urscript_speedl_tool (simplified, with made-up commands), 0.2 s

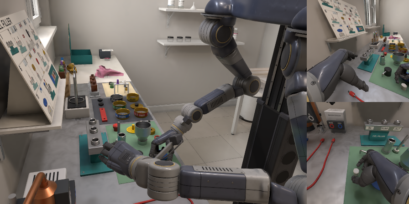R 56 590 754, -3 84 -54, -100 0 5, 21, tips 15 21 124, 15 72 125, 6 44 74, -10 40 66, -21 39 60. L -59 444 585, -6 74 67, 81 43 -39, 96, tips 15 12 123, 21 -106 124, 4 -106 125, -13 -107 122, -28 -104 102. Base. Camera 619, 2 40 92, 100 -5 0

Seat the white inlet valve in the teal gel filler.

right: speedl(in_tool([0.000, 0.000, 0.000, 0.00, 0.00, 0.00]), a=5)
right: rq_move(215)
right: set_thumb([0.000, 0.005, 0.000])
right: set_index([0.000, -0.005, 0.000])
right: set_middle([0.000, 0.000, 0.000])
right: set_ring([0.000, 0.000, 0.000])
right: set_little([0.000, 0.000, 0.000])
left: speedl(in_tool([0.000, 0.000, 0.000, 0.00, 0.00, 0.00]), a=5)
left: rq_move(0)
left: set_thumb([0.000, 0.000, 0.000])
left: set_index([0.000, 0.000, 0.000])
left: set_middle([0.000, 0.000, 0.000])
left: set_ring([0.000, 0.000, 0.000])
left: set_little([0.000, 0.000, 0.000])
set_base([0.000, 0.000, 0.00])
